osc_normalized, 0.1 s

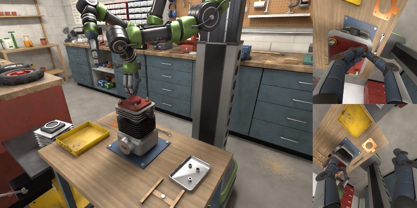R 535 -335 385, 0 0 -100, -59 -81 0, 126, tips 0 -75 146, 12 74 147, -12 74 147. L 508 -139 256, 0 0 -100, -98 -21 0, 5, tips 0 11 146, 12 -9 147, -12 -13 147. Base. Camera 1027 395 549, -71 -56 -44, -61 79 -4

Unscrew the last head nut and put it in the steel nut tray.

[0.000, 0.000, 0.000, 0.000, 0.000, 0.000, -1.00, 0.000, 0.000, 0.000, 0.000, 0.000, 0.000, 0.000, 0.000, 0.000, -0.001, -0.006, 0.002, -0.001, -0.001, 0.314, 1.00, 0.000, -0.017, -0.005, 0.000, -0.019, -0.005, 0.000, 0.029, -0.005, 0.000, 0.000, 0.000]
